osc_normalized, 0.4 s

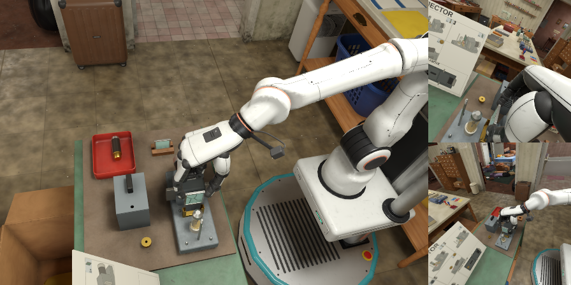R 617 65 162, 16 22 -96, 99 -7 15, 26, tips 21 33 176, 22 99 178, 9 61 94, -14 58 83, -30 58 75. Base. Camera 760 455 893, -25 -57 -78, -96 26 11

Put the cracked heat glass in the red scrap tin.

[0.300, -0.337, 0.181, 0.129, 0.016, 0.008, 0.82, 0.000, 0.000, 0.000, 0.000, 0.000, 0.000, 0.000, 0.015, -0.019, -0.003, 0.014, -0.019, -0.002, 0.004, -0.013, 0.000, 0.000, 0.000]
